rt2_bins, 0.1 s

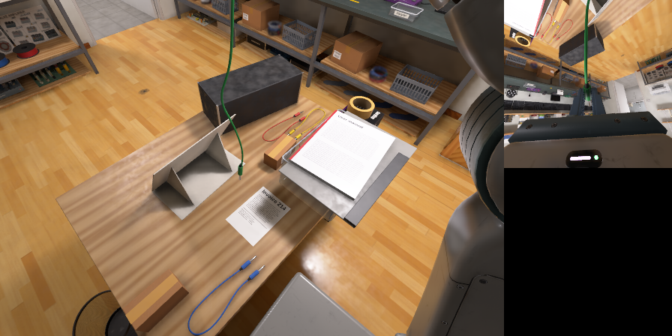R 319 538 1524, 49 52 -70, -72 70 1, 13. Base. Head 42 53. Camera -21 199 1613, 45 40 -80, 66 -75 0

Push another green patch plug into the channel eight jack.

0 128 128 129 128 128 127 255 128 128 128 128 128
